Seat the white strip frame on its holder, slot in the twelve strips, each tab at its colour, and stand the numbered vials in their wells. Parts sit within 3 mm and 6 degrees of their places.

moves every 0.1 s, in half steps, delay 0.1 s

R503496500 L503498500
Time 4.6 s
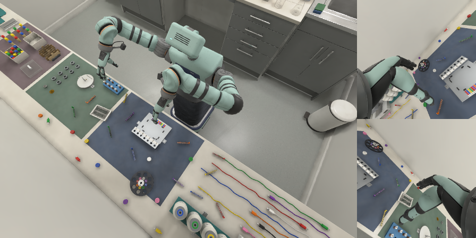C567 R405669388500600500442500419081t513490603i518589604m503590605e403663469 L475670327500600500558500581081t513510603i518411604m503410605e555658332

hold
R507500496497500497500 L503496503
R514502489494500489500 L503496503
R519504482490502482500
R525506474487504472500
R533508465485504463500
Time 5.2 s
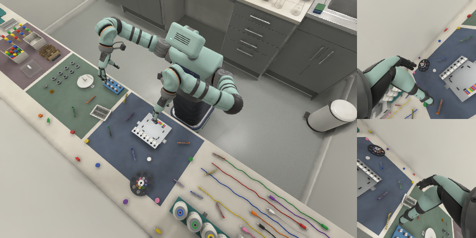C567 R407670385508600496441501419081t513490603i518589604m503590605e402664468 L475670327500600500558500581081t513510603i518411604m503410605e555658332

R541506458480506454500
R548502458478510443500
R552494457480512431500e487526485
R554484455481516417500
R552472457483520405500
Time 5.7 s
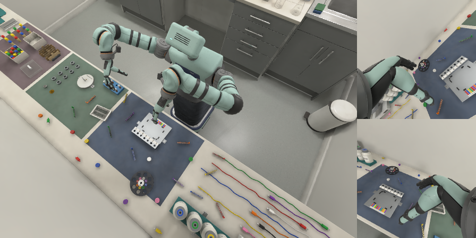C567 R420671372552582477439517422081t513490603i518589604m503590605e399670464 L475670327500600500558500581081t513510603i518411604m503410605e555658332

R541458458488522391500
R523442462492524377500
R499430470499524364500
R467426478507524352500
R428430485512520339500
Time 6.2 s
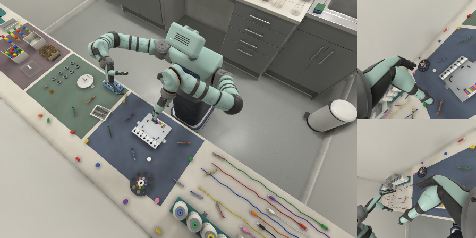C567 R429656361589493455469565430081t513490603i518589604m503590605e394682461 L475670327500600500558500581081t513510603i518411604m503410605e555658332

R389442491516516331500e487578506
R352464500518510324500e489582506
R323498512515504317500e494580518
R308530519509502316500e498572520
R324540503503506334500
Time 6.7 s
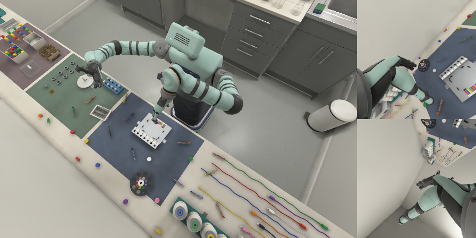C567 R392642359490422438569540439081t513490603i518589604m503590605e391701464 L475670327500600500558500581081t513510603i518411604m503410605e555658332

R366538473503514365500
R405544451512520389500e500478453
R432558450519522401500e502466452
R456574456527522407500e504462455
R475578469531522415500
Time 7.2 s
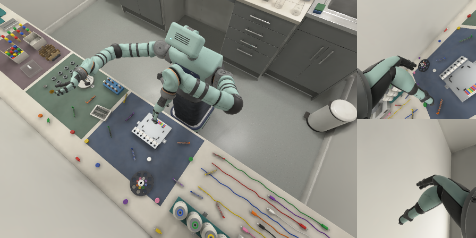C567 R353658352418493444553455428081t513490603i518589604m503590605e391701459 L475670327500600500558500581081t513510603i518411604m503410605e555658332

R493578482534518422500e508460462
R504580499535518427500e508462472
R504586520531520425500
R502590540525522420500
R505588550522524422500
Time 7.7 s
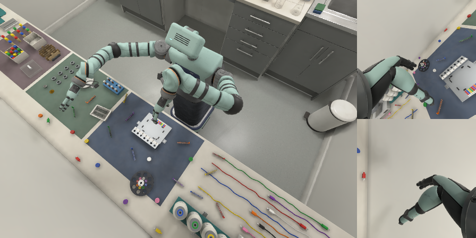C567 R350685350433567468501458409081t513490603i518589604m503590605e393692451 L475670327500600500558500581081t513510603i518411604m503410605e555658332

R511576551521522431500
R516560544518518441500e501512494
R519546539515514452500e498512491
R518534532512512461500e499512493
R516524526511508470500
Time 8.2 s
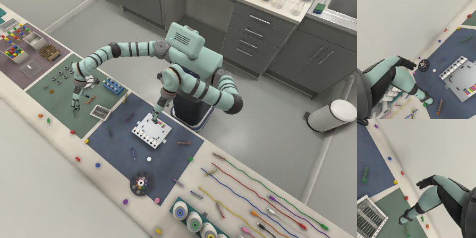C567 R354706363482598491464485408081t513490603i518589604m503590605e392694453 L474670327500600500558500581081t513510603i518411604m503410605e555658332

R514514517509506480500
R509504511504504489500
R505498506
hold
hold
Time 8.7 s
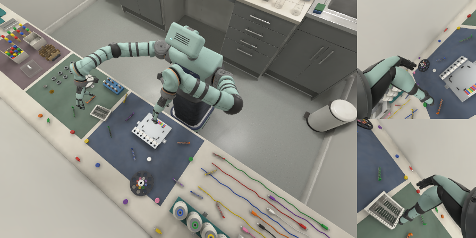C567 R357711367499600497458497409081t513490603i518589604m503590605e392695454 L475670327500600500558500581081t513510603i518411604m503410605e555658332

hold
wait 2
R506492501
R507492502
hold
hold
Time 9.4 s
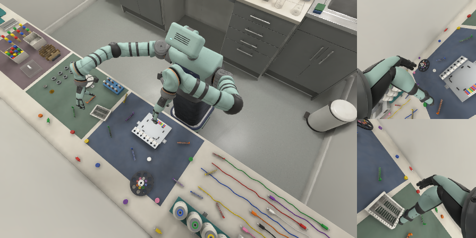C567 R358710367499600497458497409081t513490603i518589604m503590605e392694454 L475670327500600500558500581081t513510603i518411604m503410605e555658332

hold
Rm500498500
Ri498500500m500484499
Ri497500500m500463488
Ri496500500m501453468
Ri497500500m502464463
Rm501484473
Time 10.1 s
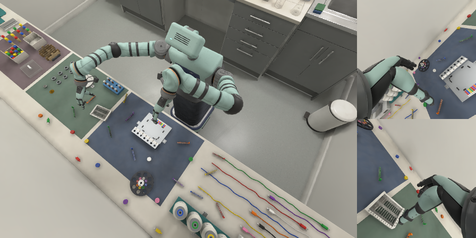C567 R358710367499600497458497409065t513490603i514589604m504545585e392694454 L475670327500600500558500581081t513510603i518411604m503410605e555658332

Ri499500500m501496488
Rm500499494
Rm500500496
R503504500m500500497 L513498500
R503514500 L529498497
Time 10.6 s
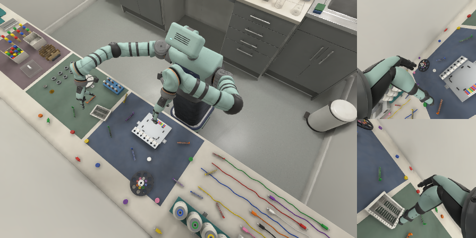C567 R357711367499600497458497409061t513489603i513589604m505537563e392694454 L475670327500600500558500581081t513510603i518411604m503410605e555658332

R503534500 L555496491
R504556502 L582496486
R504570502 L600498482
R504576502 L607498482
R504568502 L608496483
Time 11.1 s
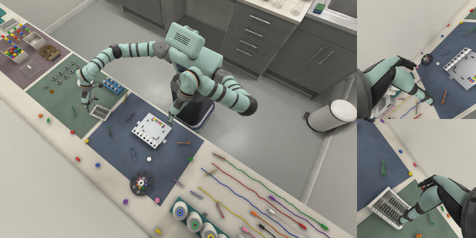C567 R357726367499600497458497409061t513489603i513589604m505537563e391700457 L494670323499600500558501581081t513510603i518411604m503410605e571660331

R501552502503500500500 L608496483
R501530502 L607498482
R503512500500500500500 L608498480
L610498482
L608496483
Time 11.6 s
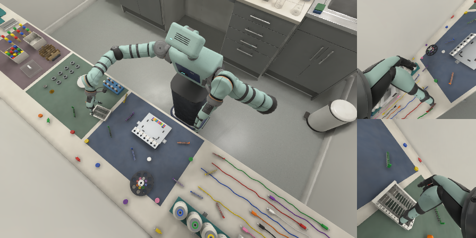C567 R357736367499600498458498409061t513489603i513589604m505537563e391705458 L524670318499600500558501581081t513510603i518411604m503410605e597667336

L605502483
L602512483
L589534486
L566560489
L542562494
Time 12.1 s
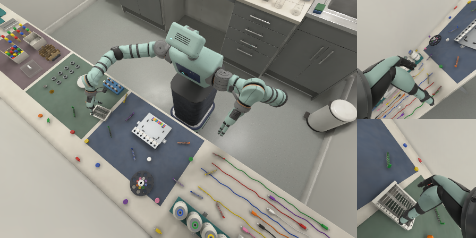C567 R358736367499600498458498409061t513489603i513589604m505537563e391705458 L550676313500600500558500581081t513510603i518411604m503410605e618677350

L518546500
L504524502
L500508500
hold
hold
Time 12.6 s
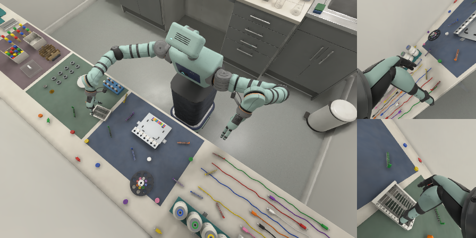C567 R358736367499600498458498409061t513489603i513589604m505537563e391705458 L554686312500600500558500581081t513510603i518411604m503410605e625681358

hold
hold
L501496504
R500498503 L501492504
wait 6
R501510504
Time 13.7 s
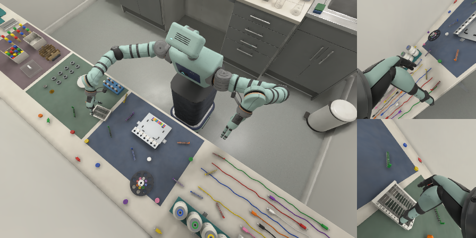C567 R357736367499600498458498409061t513489603i513589604m505537563e391706458 L554685312500600500558500581081t513510603i518411604m503410605e625681358

R503524503
R503544503
R501558502497500500500
R500552503
R500536503
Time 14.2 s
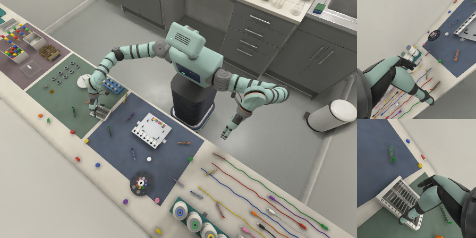C567 R358746367499600498458497409061t513489603i513589604m505537563e391710459 L554685312500600500558500581081t513510603i518411604m503410605e625681358

R501518502
R501504502
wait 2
R501498502t500503501i500497501
Rt500505501i500495501
Ri500499500
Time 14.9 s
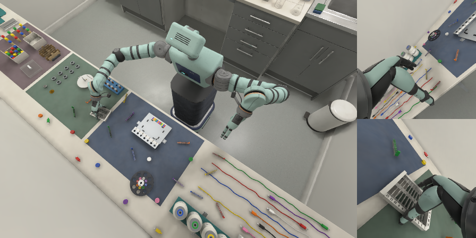C567 R357751368499600497458497409060t513490603i513588604m505537563e392712460 L554685312500600500558500581081t513510603i518411604m503410605e625681358

Rt500504501i500498501m500500499
R501498502t500506502i500496502m500500497
Rt500505502
Rt501510502i500490502m500500497
Rm500500497
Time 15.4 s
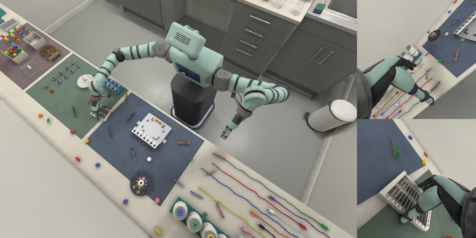C567 R358751368499600497458497409059t512490603i513586605m505537560e392712460 L554685312500600500558500581081t513510603i518411604m503410605e625681358

hold
Rt500510502i500493501m500500498
R500492503
R500480503
R501462502
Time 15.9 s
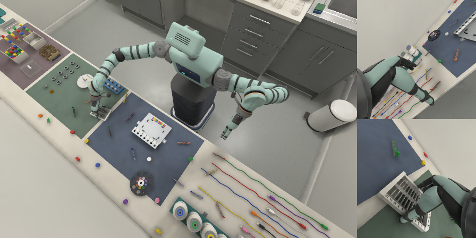C567 R357750368499600497458497409057t513491603i513584605m505537557e391712460 L554685312500600500558500581081t513510603i518411604m503410605e625681358

R503450503i500495501m500500499
R503454503
R501466502
Rt500501499i500506498m500500506
Ri500506498
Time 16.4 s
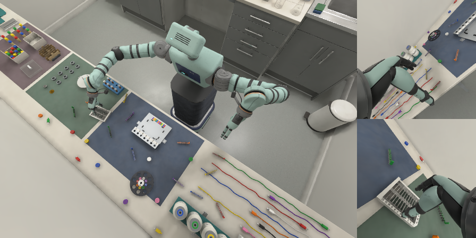C567 R358741368499600497458497409043t513500605i513574608m505537556e391708459 L554685312500600500558500581081t513510603i518411604m503410605e625681358

Rt500501499i500506498
Rt500503500i500505498
Rt500505500i500504498m500500501
Ri500504498
Rt500504500i500508498
Rt500504500
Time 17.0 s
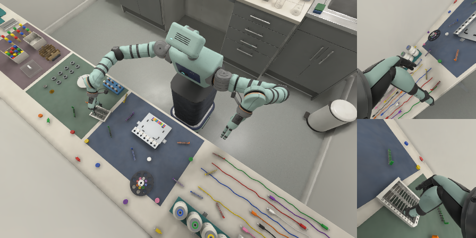C567 R358741368499600497458497409039t513506605i513577607m505536562e391708459 L554685312500600500558500581081t513510603i518411604m503410605e625681358

hold
Rt500503500
Rt500503500
Rt500503500
hold
Rt500502500
Rt500502500
hold
Rt500502500
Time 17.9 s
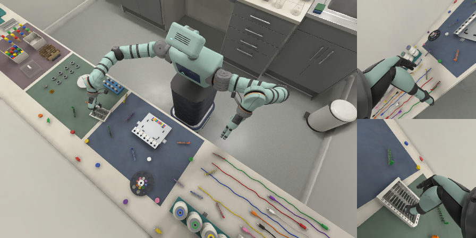C567 R358741368499600497458497409035t513513605i513583606m505536562e391708459 L554685312500600500558500581081t513510603i518411604m503410605e625681358

hold
Rt500497500i500501500
Rt500501500i500496501m500500499
Rt499500500i500499500m500501500
Rt500502500i500498500m500500501
Ri500499499m500500501
Ri500498499
Rt500501500i500497500
Rt500502500i500495500
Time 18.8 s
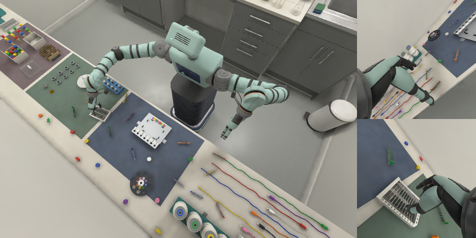C567 R358741368499600497458497409032t513514605i513579605m505537563e391708459 L554685312500600500558500581081t513510603i518411604m503410605e625681358

Rt500502500i500495500
Rt500502500
Rt500502500i500496500
Rt500503500i500495500
Rt500503500
Rt500503500i500495500
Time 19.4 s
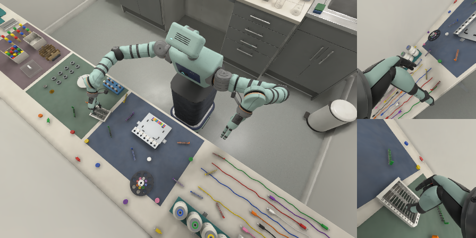C567 R358741368499600497458497409025t513517605i513572605m505537563e391708459 L554685312500600500558500581081t513510603i518411604m503410605e625681358

Rt500503500i500495500
Rt500504500i500495500
Rt500504500i500495500
Rt500504500i500495500
Rt500504500i500495500
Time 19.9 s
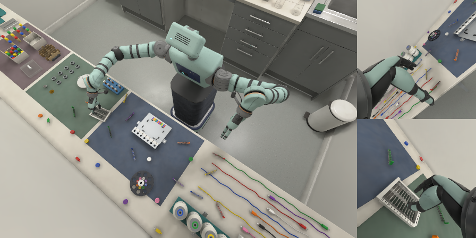C567 R358741368499600497458497409017t513522605i513564605m505537563e391708459 L554685312500600500558500581081t513510603i518411604m503410605e625681358

Rt500504500i500495500
Rt499504500i499495500
Rt499504500i499495500
Rt500505500i500495500
Rt500505500i500494500
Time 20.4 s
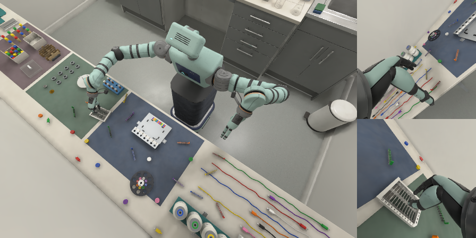C567 R358741368499600497458497409007t512527605i513557606m505537563e391708459 L554685312500600500558500581081t513510603i518411604m503410605e625681358

Rt500505500i500494500
Rt500505500i500494500
Rt500505500i501494500
R501492502t500492500i500504500
R501484502t500485499i500511499
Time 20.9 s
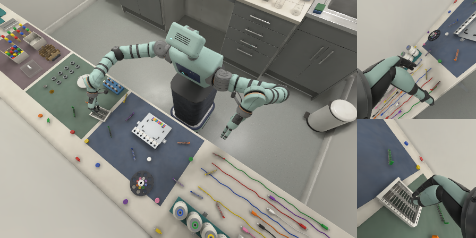C567 R358741368499600497458497409000t513534605i513549606m505537563e391708459 L554685312500600500558500581081t513510603i518411604m503410605e625681358

R500478500t500480499i499517499
R499478496t500479500i499518500
R499484493t500480500i500519500
Rt500481500i500518500
Rt500482499i500518499
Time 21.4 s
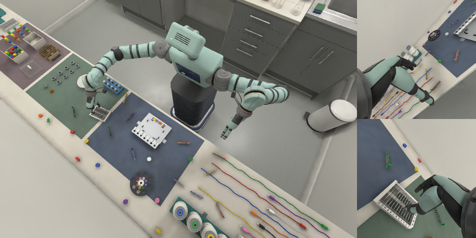C567 R357737366499600497458497409031t513510605i512570606m505537563e391706457 L554685312500600500558500581081t513510603i518411604m503410605e625681358

Rt500485498i500513498
hold
Rt500496499
hold
hold
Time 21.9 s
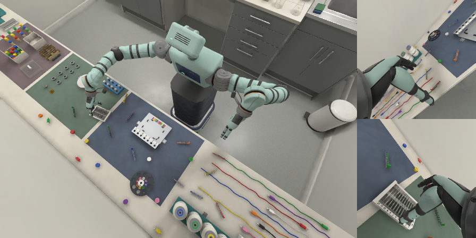C567 R357737366499600497458497409061t512489603i513589604m505537563e391706457 L554685312500600500558500581081t513510603i518411604m503410605e625681358

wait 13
R500508500
R498524501
R498544501
R500558500
R501552502
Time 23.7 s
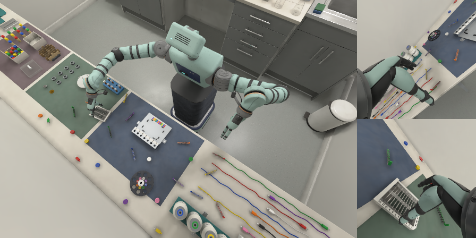C567 R357742366499600497458497409061t512489603i513589604m505537563e391709457 L554685312500600500558500581081t513510603i518411604m503410605e625681358

R503536503
R503516503
R501504502
hold
hold
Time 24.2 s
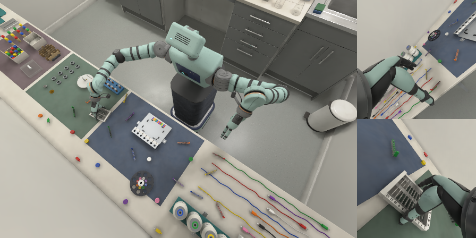C567 R357752366499600497458497409061t512489603i513589604m505537563e392713458 L554685312500600500558500581081t513510603i518411604m503410605e625681358

hold
hold
Rt501501500
hold
hold
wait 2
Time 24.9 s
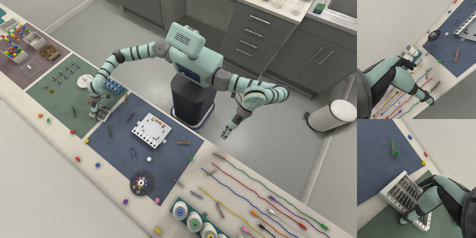C567 R357752366499600498458497409062t513489603i513589604m505537563e392713458 L554685312500600500558500581081t513510603i518411604m503410605e625681358

Rt500502501
Rt500508503i500493502
Rt500511502i500490502
Rt500507502i500493502
Rt500508502i500493502m500500499
Rt500510502i500492502m500500497
hold
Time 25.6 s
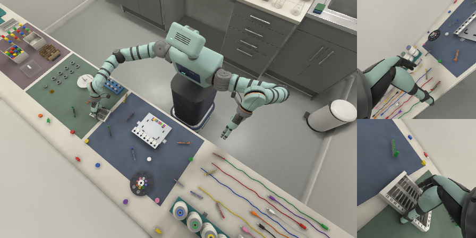C567 R357751366499600497458497409059t512490603i513586605m505537562e392713458 L554685312500600500558500581081t513510603i518411604m503410605e625681358

Rm500500497
Rm500500497
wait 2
R501492502t501509503m500500498
R501480502
R501462502
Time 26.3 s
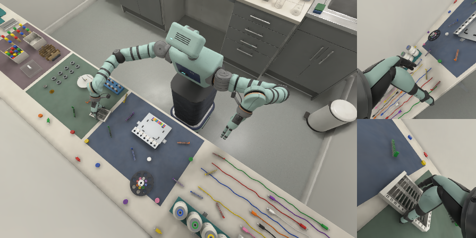C567 R357751366499600497458497409058t512491603i513586605m505537557e392713458 L554685312500600500558500581081t513510603i518411604m503410605e625681358

R500448503
R500452503
R503466503
R501482502
hold
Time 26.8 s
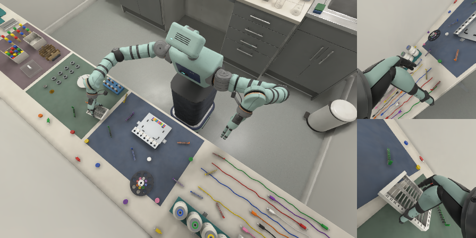C567 R357741366499600497458497409058t513491604i513586604m505537556e391709457 L554685312500600500558500581081t513510603i518411604m503410605e625681358

R501496502
hold
hold
R503486503e503494495 L504486505e502482509
R503468503e508482494 L505470506498500501500e505454522
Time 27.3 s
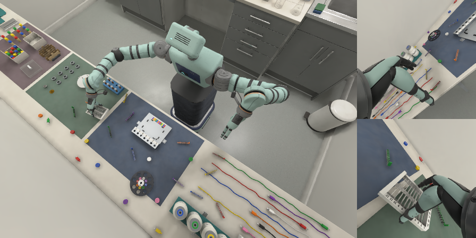C567 R357740366499600497458497409058t513491604i513586604m505537556e391708457 L554685312500600500558500581081t513510603i518411604m503410605e625681358

R502450506498498501500t499509502e512470490 L504456507e506434526
R502442506e514464489 L504446507e504426520
R503448503e516464484 L503446503e500432513
R501458502e514466486 L500458500e501442507
R500464500e515466487 L499464498e502448506
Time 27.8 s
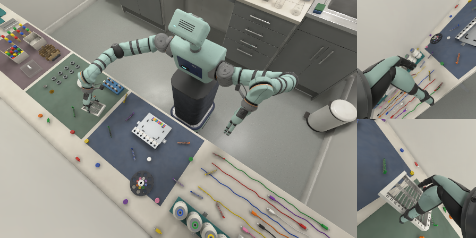C567 R357726367499600496459496409058t512491604i513586604m505537556e394700456 L555672313500600499558501581081t513510603i518411604m503410605e626664364

R500462500e515466487 L500462500e501448504
R501462502e515466487 L500460503e501450504
R501462502e516468484 L501462502e500452500
R501464502501502502500e517468483 L500464500e499452498
R500476500e517472483 L499472498500500500500e500450503
